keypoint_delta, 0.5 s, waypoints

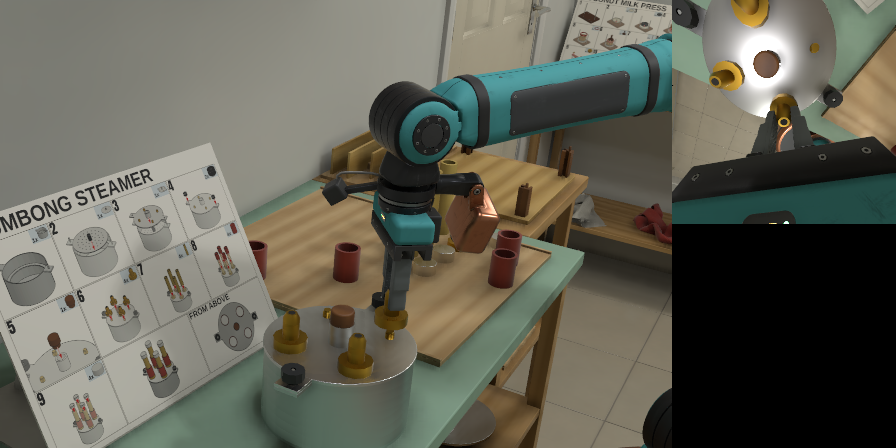R 111 529 1040, 0 100 0, -21 0 98, 20. Camera 1514, 3 39 92, 100 -7 0

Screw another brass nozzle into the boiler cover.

R500507499497501518505501480
